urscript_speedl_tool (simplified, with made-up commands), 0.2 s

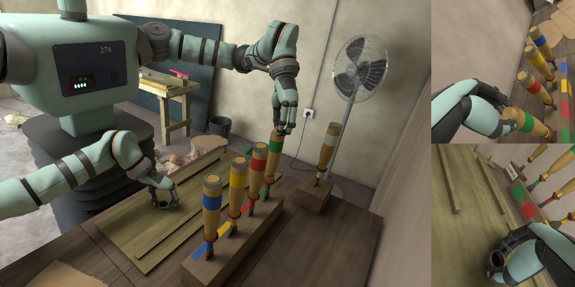R -121 478 509, 0 100 -2, 99 0 -16, 24, tips 13 20 104, 20 56 105, 5 56 105. L 156 229 500, 0 100 -2, -18 2 98, 16, tips 12 -26 104, 21 -55 105, 6 -54 105. Base. Camera 491, 2 48 88, 100 -5 0

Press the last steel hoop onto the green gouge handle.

right: speedl(in_tool([0.000, 0.000, 0.000, 0.00, 0.00, 0.00]), a=5)
right: rq_move(225)
right: set_thumb([0.000, 0.000, 0.000])
right: set_index([0.000, 0.000, 0.000])
right: set_middle([0.000, 0.000, 0.000])
left: speedl(in_tool([-0.003, 0.001, 0.057, 0.00, 0.00, 0.00]), a=5)
left: rq_move(253)
left: set_thumb([0.000, 0.000, 0.000])
left: set_index([0.000, 0.000, 0.000])
left: set_middle([0.000, 0.000, 0.000])
set_base([0.000, 0.000, 0.00])
